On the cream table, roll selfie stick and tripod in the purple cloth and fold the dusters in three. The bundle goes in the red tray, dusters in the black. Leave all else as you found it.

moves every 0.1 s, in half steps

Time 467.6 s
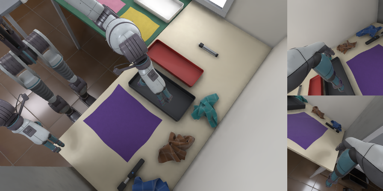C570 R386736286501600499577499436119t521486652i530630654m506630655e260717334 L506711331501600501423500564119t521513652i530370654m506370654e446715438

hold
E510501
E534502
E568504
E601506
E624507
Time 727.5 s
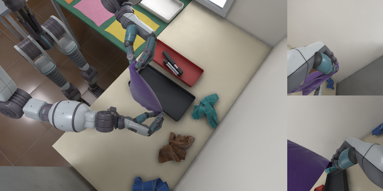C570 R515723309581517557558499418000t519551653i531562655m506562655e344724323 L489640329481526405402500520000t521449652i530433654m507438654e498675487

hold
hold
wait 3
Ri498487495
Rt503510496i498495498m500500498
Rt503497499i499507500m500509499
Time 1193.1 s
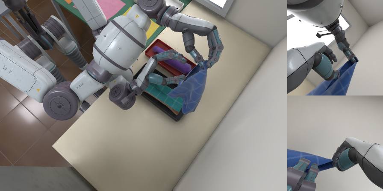C570 R544636329524538411594468512000t520553651i529567654m506567653e425668308 L530660334598486489497546411037t521471653i530414655m506413654e446720418

L513500495
L513500495500496500500
L513500495500496500500
L511500494500494500500
L511502496500494500500
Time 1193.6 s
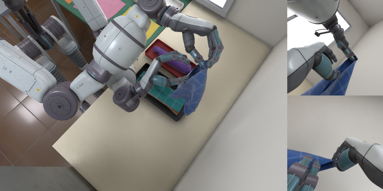C570 R544636329524538411594468512000t520553651i529567654m506567653e425668308 L533660333599485492500546411037t521471653i530414655m506413654e448719415

L510502499500492500500
L511502502500492500500
L510504503500492500500
L508502504500492500500
L505502502501494502500
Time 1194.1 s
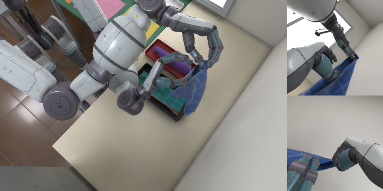C570 R544636329524538411594469512000t520553651i529567654m506567653e425668308 L535660333599485499506546412037t521471653i530414655m506413654e449717411

L503500501
hold
hold
hold
hold
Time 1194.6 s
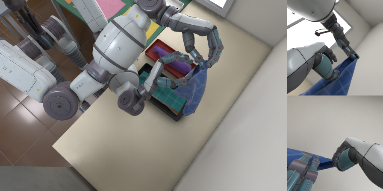C570 R544636329524538411594468512000t520553651i529567654m506567653e425668308 L536660334599486500507546412037t521471653i530414655m506413654e449717411

hold
hold
hold
hold
hold
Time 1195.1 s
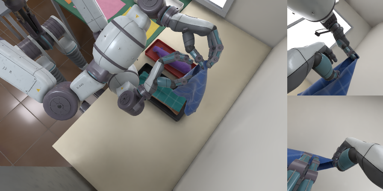C570 R544636329524538411594468512000t520553651i529567654m506567653e425668308 L536660334599486500507546412037t521471653i530414655m506413654e448717411

hold
hold
hold
hold
hold
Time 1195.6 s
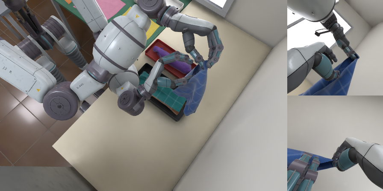C570 R544636329524538411594468512000t520553651i529567654m506567653e425668308 L536660334599486500507546412037t521471653i530414655m506413654e448717411

hold
hold
hold
hold
hold
hold
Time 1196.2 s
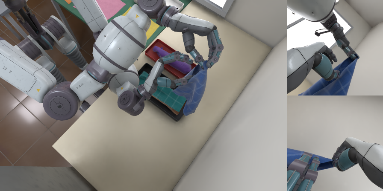C570 R544636329524538411594469512000t520553651i529567654m506567653e425668308 L536660334599486500507546412037t521471653i530414655m506413654e449717411

hold
hold
hold
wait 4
L497500499t500501500i500499500m500499500
L495500498497502499500t500502500i500498500
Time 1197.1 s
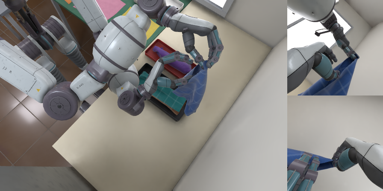C570 R544636329524538411594469512000t520553651i529567654m506567653e425668308 L536660333599486500507547412037t521471653i530413655m506413654e448717411

L492500496497506499500m500498500
L490500495498508501500m500499500
L488502496498510501500t500502500i500498500m500498500
L488502496498510501500i500499500m500499500
L489502498497510499500t500502500i500498500m500498500
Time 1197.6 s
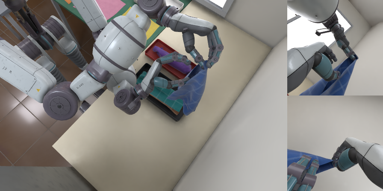C570 R544636329524538411594468512000t520553651i529567654m506567653e425668308 L533661332599486494501545411042t521473653i530411655m506410654e447718413

L490500495497508499500i500499500
L494502496498506501500t501502500i500498500
L499500496498504501500i500499500m500499500
L506500498
L510500499500502500500t500501500m500499500
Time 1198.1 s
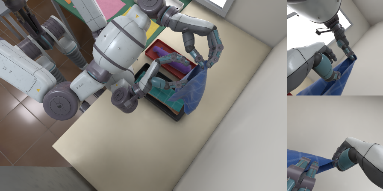C570 R544636329524538411594468512000t520553651i529567654m506567653e425668308 L532661331598486489496543410046t522475653i530409655m506409655e446719414

L515500499
L515500499
L515500499
L513502500i500499500
L511502500
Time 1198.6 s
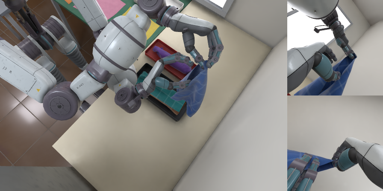C570 R544636329524538411594468512000t520553651i529567654m506567653e425668308 L535661331598486489496543410047t522476653i530409655m506408655e448718414

L508502499
hold
hold
hold
hold
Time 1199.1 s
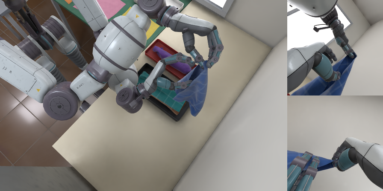C570 R544636329524538411594469512000t520553651i529567654m506567653e425668308 L536661331598486489496543410047t522476653i530408655m506408655e449718414

L500500500
hold
hold
hold
hold
